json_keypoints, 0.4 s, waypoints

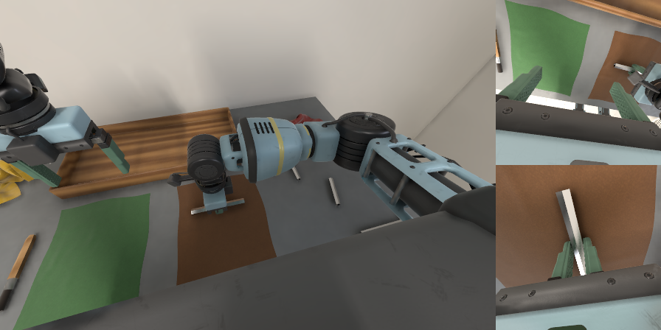R 411 3 13, 0 0 -100, 100 -1 0, 17. L 431 217 220, 0 0 -100, 0 -100 0, 110. Base. Head -14 52. Camera 160 -19 500, 60 -15 -78, -25 -97 0
{"right": {"points": [411.4, 2.9, 133.2, 392.1, 3.4, 13.3, 429.5, 2.9, 13.1]}, "left": {"points": [431.0, 216.7, 339.8, 431.0, 151.6, 219.8, 431.0, 281.6, 219.7]}, "base": [0.0, 0.0, 0.000], "head": [-0.250, 0.901]}

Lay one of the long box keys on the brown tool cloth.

{"right": {"points": [411.5, 2.8, 133.2, 384.7, 3.5, 13.4, 437.0, 2.8, 13.1]}, "left": {"points": [431.0, 216.8, 339.8, 431.0, 151.6, 219.9, 431.0, 281.6, 219.7]}, "base": [-0.3, -0.1, 0.000]}
